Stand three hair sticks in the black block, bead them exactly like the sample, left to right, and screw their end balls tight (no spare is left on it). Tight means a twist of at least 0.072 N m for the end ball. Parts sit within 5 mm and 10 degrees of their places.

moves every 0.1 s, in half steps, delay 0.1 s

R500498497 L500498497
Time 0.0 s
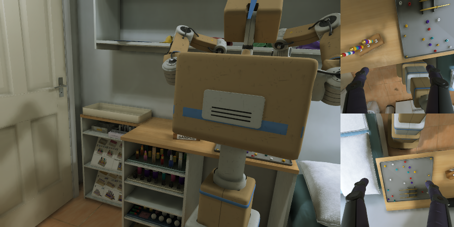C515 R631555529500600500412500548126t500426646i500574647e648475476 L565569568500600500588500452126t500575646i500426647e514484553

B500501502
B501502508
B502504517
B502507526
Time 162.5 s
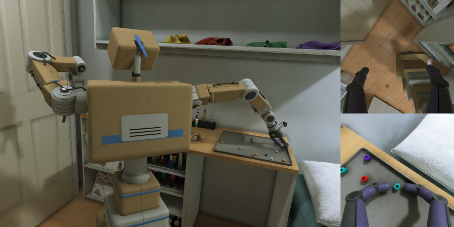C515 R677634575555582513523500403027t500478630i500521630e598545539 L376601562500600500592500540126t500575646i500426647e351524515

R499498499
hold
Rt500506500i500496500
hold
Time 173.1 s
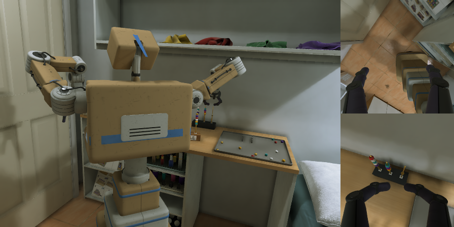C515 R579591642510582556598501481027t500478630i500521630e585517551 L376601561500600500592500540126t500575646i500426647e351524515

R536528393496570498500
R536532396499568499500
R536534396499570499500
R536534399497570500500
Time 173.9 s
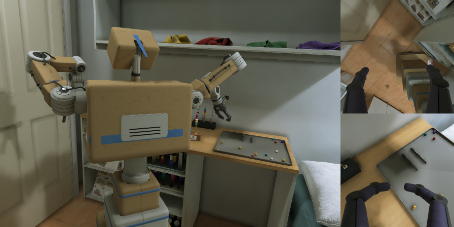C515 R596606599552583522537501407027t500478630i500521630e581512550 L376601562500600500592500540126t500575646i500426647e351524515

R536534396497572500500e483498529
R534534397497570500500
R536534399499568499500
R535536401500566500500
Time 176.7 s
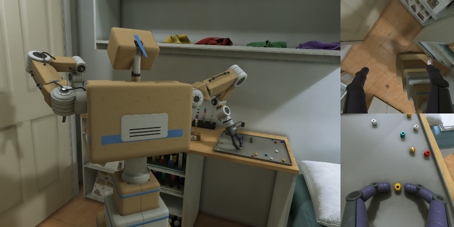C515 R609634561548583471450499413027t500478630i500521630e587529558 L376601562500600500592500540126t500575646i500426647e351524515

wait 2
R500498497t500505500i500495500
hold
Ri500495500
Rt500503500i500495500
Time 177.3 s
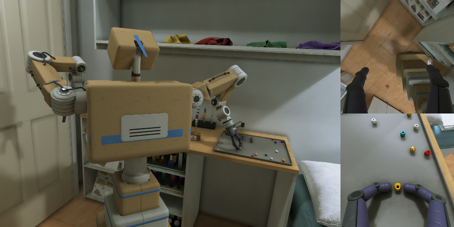C515 R609634561548583472450499413019t500482630i500517630e587529558 L376601562500600500592500540126t500575646i500426647e351524515

Ri500495500
Rt500503500i500495500
Rt500501500i500499500
Rt500500499i500498499
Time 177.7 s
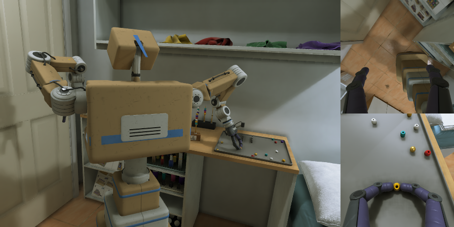C515 R609634561548583472450500413013t500484630i500514631e587529558 L376601562500600500592500540126t500575646i500426647e351524515

Rt500502498i500495497
Rt500503497i500493496
Rt500505498i500493497
hold
hold
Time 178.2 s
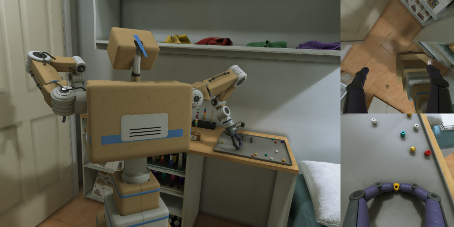C515 R609634561548583472450500413010t500485629i500512630e587529558 L376601562500600500592500540126t500575646i500426647e351524515

R499494499i500493497
R500490497t500503499i500495498
R500486497t500502500i500497499
R500482497t500502499
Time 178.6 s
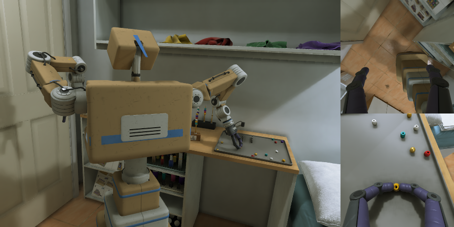C515 R609633561548583472450500413010t500485630i500511630e587528557 L376601562500600500592500540126t500575646i500426647e351524515

R499474499
R497466503500496500500t500503499i500496499
R489454523500482500500
R480446550500464500500
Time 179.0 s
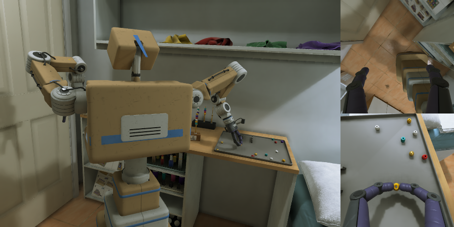C515 R608626563550583474455500411010t500485630i500512631e585523556 L376601561500600500592500540126t500575646i500426647e351524515

R472446571500450500500e464456516
R468452582500442500500t500503498i500495497e459458520
R465456587500438500500t500504498i500494497e468466512
R467458586501438499500t500504497
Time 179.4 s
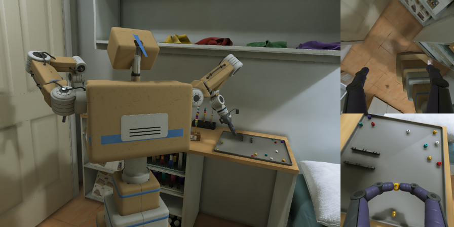C515 R602616581556583495493499400009t500485630i500511631e578514558 L376601562500600500592500540126t500575646i500426647e351524515

R467458586503438500500t500505497i500493496
R467458589501438501500i500492496e502490482
R467456589501438501500e508496476
R467456589501438499500
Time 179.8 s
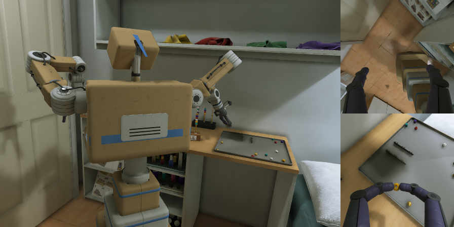C515 R595608600552583520537500407009t500486630i500511631e578511554 L376601562500600500592500540126t500575646i500426647e351524515

R467456586501438499500
R467454589503436500500
R468456587501436501500
R467458586501438501500
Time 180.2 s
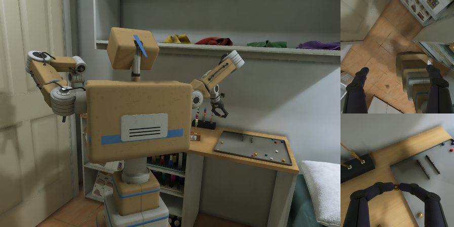C515 R588600620538583541573500432009t500486630i500511631e580511550 L376601561500600500592500540126t500575646i500426647e351524515

R465458590503436500500
R465460590501438499500e502510511
R465466590500438500500e493506525
R465472590501436501500e491512538
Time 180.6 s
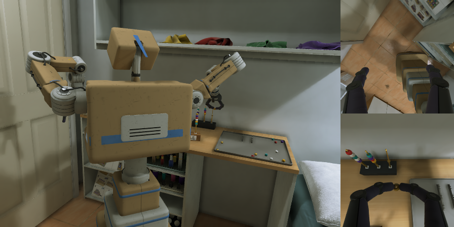C515 R580592640517583553596500471009t500486630i500511631e581513552 L376601562500600500592500540126t500575646i500426647e351524515

R467480589501438501500
R470486580503444500500
R477492558503460500500
R485496532501476501500
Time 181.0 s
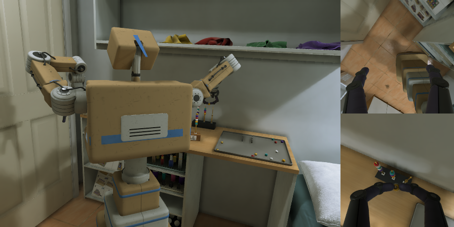C515 R573589657495583556600500509009t500486630i500511631e577516561 L376601562500600500592500540126t500575646i500426647e351524515

R494500514501488501500
R496504504501494501500
R497506500
R499504499
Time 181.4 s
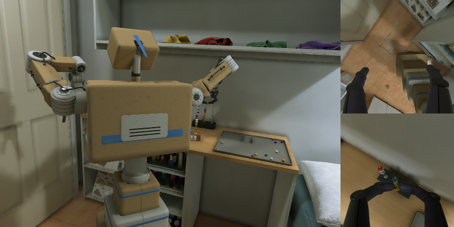C515 R572590659491583556599501515009t500486630i500511631e577518564 L376601562500600500592500540126t500575646i500426647e351524515

R500502497
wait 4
R499496496
hold
R498496494
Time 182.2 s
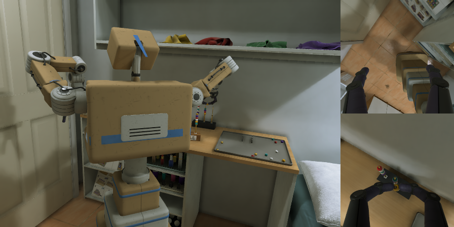C515 R572591659491583556599501515009t500486630i500511631e577518564 L376601562500600500592500540126t500575646i500426647e351524515

hold
R499496496
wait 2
R497496503
R494498511
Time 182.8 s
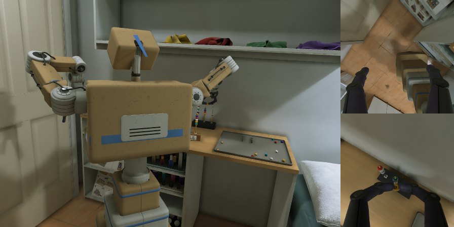C515 R572591659491583556599501515009t500486630i500511631e577518564 L376601562500600500592500540126t500575646i500426647e351524515

R492500518
R493500519
R494500514
R494502508
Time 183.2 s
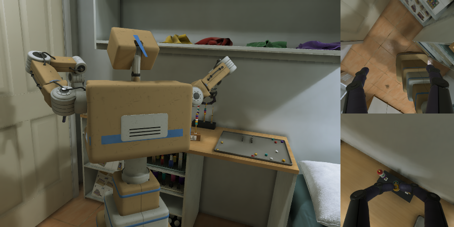C515 R571592663491583555599501515009t500486630i500511631e574519568 L376601562500600500592500540126t500575646i500426647e351524515

R497502503
R499504499
R499506496
R499510496
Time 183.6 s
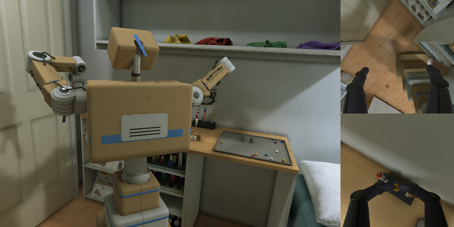C515 R570594664491583556599501515009t500486630i500511631e574520569 L376601562500600500592500540126t500575646i500426647e351524515

R500512497
R500514497
R500512497
R500510497
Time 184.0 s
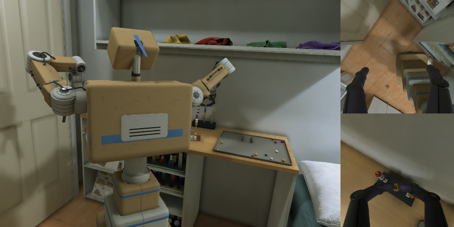C515 R570597664491583556599501515009t500486630i500511631e575522570 L376601562500600500592500540126t500575646i500426647e351524515

hold
hold
hold
Rt500504498i500494497
Rt500501499i500498499
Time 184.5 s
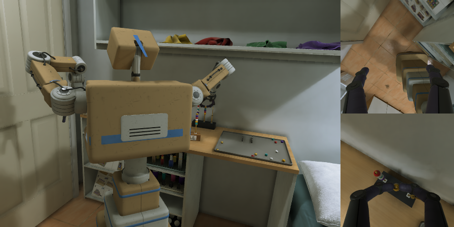C515 R570598664491582556599501515009t500486630i500511631e575522570 L376601562500600500592500540126t500575646i500426647e351524515

Rt500499500i500501500
Rt500497500i500503500
Rt500495501i500505500
Rt500491501i500510500
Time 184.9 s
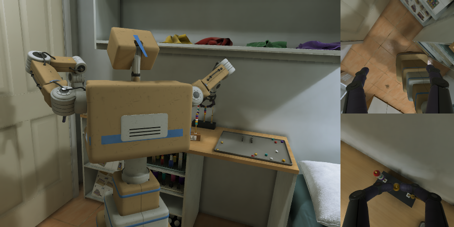C515 R570598664491583556599501515015t500483630i500514631e575522570 L376601562500600500592500540126t500575646i500426647e351524515

Rt500494500i500508500
Rt500498500i500505500
hold
hold
R500492497
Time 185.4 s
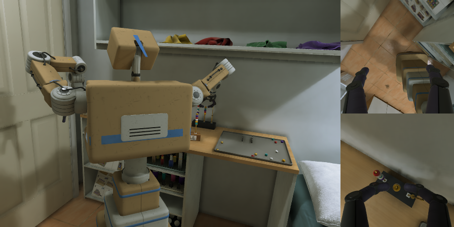C515 R570598664491583556599501515027t500478631i500521631e575522570 L376601562500600500592500540126t500575646i500426647e351524515

R500480497
R502466493501502499500
R512456471500512500500
R524454446500526500500
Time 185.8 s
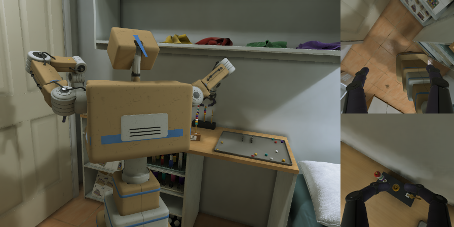C515 R571594664492582556599500514027t500478631i500521631e575519567 L376601562500600500592500540126t500575646i500426647e351524515

R537470421500538500500
R547490405499548499500
R553508400499552499500
R553514400499552499500
